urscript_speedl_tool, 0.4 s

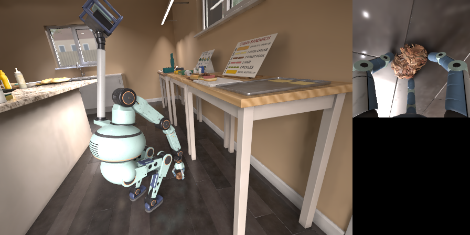R -52 1014 1253, 0 100 0, 100 0 -8, 82, tips 0 -49 147, 43 24 146, -43 25 146. Base. Camera 1028, -3 32 95, 100 9 0

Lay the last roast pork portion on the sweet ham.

speedl(in_tool([0.000, 0.000, 0.000, 0.00, 0.00, 0.00]), a=5)
rq_move(153)
set_thumb([0.000, 0.034, -0.001])
set_index([-0.028, -0.015, 0.000])
set_middle([0.025, -0.016, -0.001])
set_base([0.000, 0.000, 0.000])
